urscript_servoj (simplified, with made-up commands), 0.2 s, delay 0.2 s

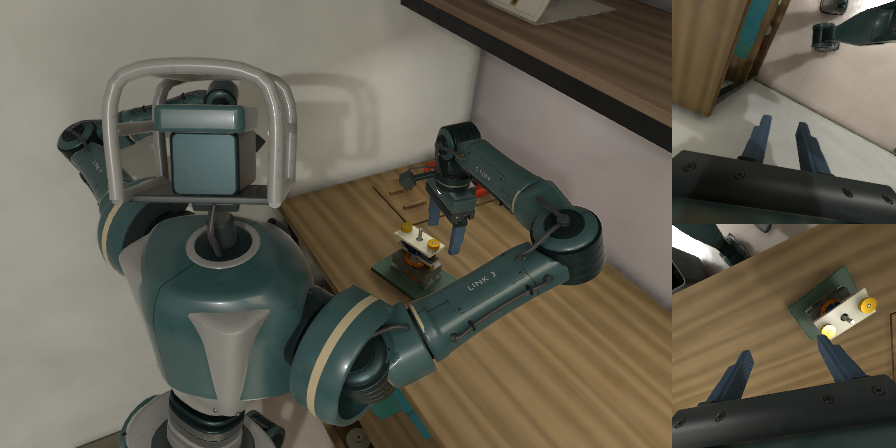R joints 118 32 -106 97 -68 86 94, 461 -127 231, 1 1 -100, 56 83 1, 80. L joints 91 79 -70 126 103 -107 -52, 330 330 221, 0 0 -100, -99 17 0, 32. Torso joints 372. Base. Camera -341 -491 930, 62 49 -62, 62 -78 1
right: servoj([2.0525, 0.5644, -1.8574, 1.6861, -1.1788, 1.5034, 1.6440])
right: rq_move(69)
left: servoj([1.5926, 1.3843, -1.2151, 2.1906, 1.8004, -1.8719, -0.9002])
left: rq_move(180)
set_torso([0.372])
set_base([0.000, 0.000, 0.0000])

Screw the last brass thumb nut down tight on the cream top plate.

right: servoj([2.0653, 0.6126, -1.8590, 1.7328, -1.1782, 1.5165, 1.6433])
left: servoj([1.5927, 1.3836, -1.2153, 2.1903, 1.7993, -1.8726, -0.9002])
set_base([0.000, 0.000, -0.0004])
